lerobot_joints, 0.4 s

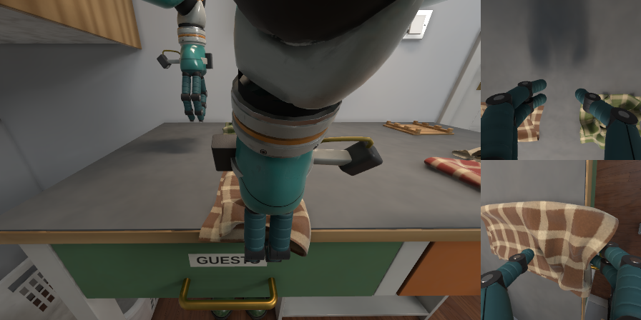R joints 109 36 -95 134 52 -92 -53, 375 -25 187, 47 0 -88, -88 0 -47, 77, tips 0 -47 146, 12 47 147, -12 47 146. L joints 114 37 -82 52 -82 87 36, 649 108 268, 0 0 -100, 100 -6 0, 40, tips 0 29 145, 12 -28 147, -12 -28 147. Torso joints 406. Base. Head 0 25. Camera 191 0 344, 91 0 -42, 0 -100 0
{"right_j1.pos": 109.3, "right_j2.pos": 36.0, "right_j3.pos": -94.5, "right_j4.pos": 134.4, "right_j5.pos": 52.0, "right_j6.pos": -91.6, "right_j7.pos": -53.1, "right_grip.pos": 61, "right_thumb_x.pos": 0.0, "right_thumb_y.pos": -47.3, "right_thumb_z.pos": 145.7, "right_index_x.pos": 11.5, "right_index_y.pos": 47.4, "right_index_z.pos": 147.0, "right_middle_x.pos": -11.5, "right_middle_y.pos": 47.0, "right_middle_z.pos": 146.5, "left_j1.pos": 114.1, "left_j2.pos": 36.8, "left_j3.pos": -82.1, "left_j4.pos": 51.8, "left_j5.pos": -82.1, "left_j6.pos": 87.4, "left_j7.pos": 35.8, "left_grip.pos": 32, "left_thumb_x.pos": 0.0, "left_thumb_y.pos": 29.1, "left_thumb_z.pos": 145.2, "left_index_x.pos": 11.5, "left_index_y.pos": -28.2, "left_index_z.pos": 146.8, "left_middle_x.pos": -11.5, "left_middle_y.pos": -28.4, "left_middle_z.pos": 147.1, "t1.pos": 405.8, "forward.pos": 0.0, "left.pos": 0.0, "turn_left.pos": 0.0, "pan.pos": 0.0, "tilt.pos": 25.0}

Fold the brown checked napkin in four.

{"right_j1.pos": 109.6, "right_j2.pos": 36.0, "right_j3.pos": -93.8, "right_j4.pos": 135.0, "right_j5.pos": 53.4, "right_j6.pos": -91.8, "right_j7.pos": -52.9, "right_grip.pos": 52, "right_thumb_x.pos": 0.0, "right_thumb_y.pos": -41.1, "right_thumb_z.pos": 145.4, "right_index_x.pos": 11.5, "right_index_y.pos": 39.8, "right_index_z.pos": 146.8, "right_middle_x.pos": -11.5, "right_middle_y.pos": 39.5, "right_middle_z.pos": 146.5, "left_j1.pos": 114.1, "left_j2.pos": 36.8, "left_j3.pos": -82.1, "left_j4.pos": 51.8, "left_j5.pos": -82.1, "left_j6.pos": 87.4, "left_j7.pos": 35.8, "left_grip.pos": 32, "left_thumb_x.pos": 0.0, "left_thumb_y.pos": 29.5, "left_thumb_z.pos": 145.0, "left_index_x.pos": 11.5, "left_index_y.pos": -27.8, "left_index_z.pos": 147.3, "left_middle_x.pos": -11.5, "left_middle_y.pos": -28.3, "left_middle_z.pos": 147.2, "t1.pos": 405.8, "forward.pos": 0.0, "left.pos": 0.0, "turn_left.pos": 0.0, "pan.pos": 0.1, "tilt.pos": 24.9}
